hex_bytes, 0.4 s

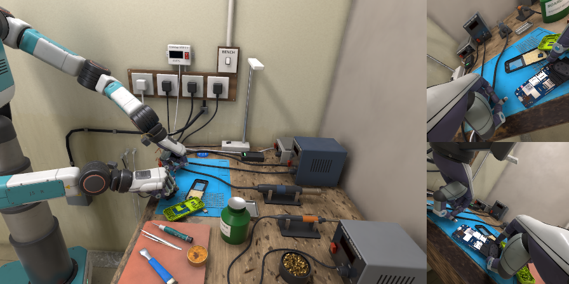R -117 451 575, 47 84 27, 83 -53 19, 15, tips 16 20 122, 15 67 123, 7 33 70, -8 29 64, -17 31 57. L -124 468 716, -6 100 -4, -98 -7 -18, 0, tips 17 -38 105, 20 -53 102, 7 -33 70, -8 -29 64, -17 -31 56. Camera 482, 2 43 90, 100 -4 0

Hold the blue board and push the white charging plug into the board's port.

8027F78007838037EAFFF80080080080080080080080080080080080080080080080E83D80574D84D82CFFC8008008007F37FF80C800800800800800800800800800
